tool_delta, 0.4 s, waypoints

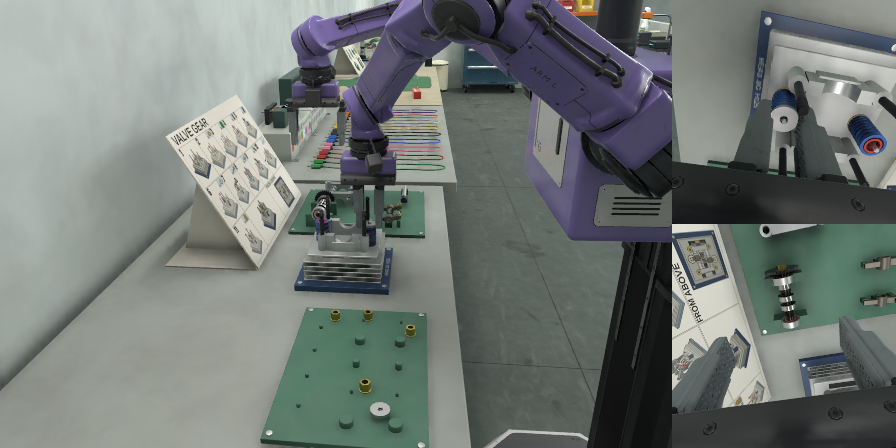R -48 307 1208, 0 100 0, 99 0 -14, 94. L 49 392 941, 0 100 -1, -99 0 14, 23. Base. Camera 496, -1 39 92, 100 3 0

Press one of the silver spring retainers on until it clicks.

R500500500 L500500498500500500506 B500500500
